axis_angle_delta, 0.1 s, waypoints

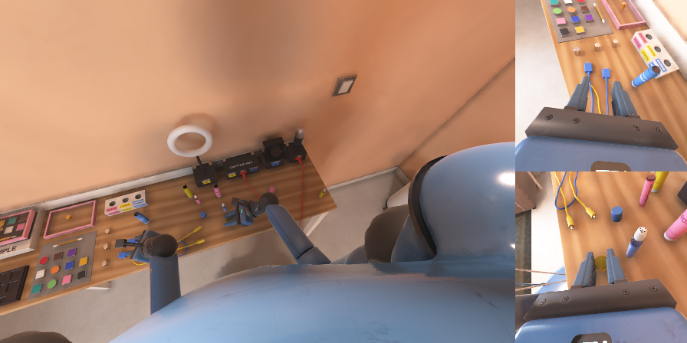R 396 18 830, 13 75 -64, 98 -17 0, 23. L 382 359 895, 37 67 -64, 88 -48 0, 42. Base. Camera 97 -21 1656, 51 -16 -85, -30 -95 0

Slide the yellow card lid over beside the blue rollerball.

right position: 0.1 0.1 -0.7; rotation: -0.27 -0.08 -0.96 0.3; gripper: 2.1
left position: 0.0 -0.1 0.0; rotation: -0.66 0.44 -0.61 0.3
base: 0.0 0.0 0.0
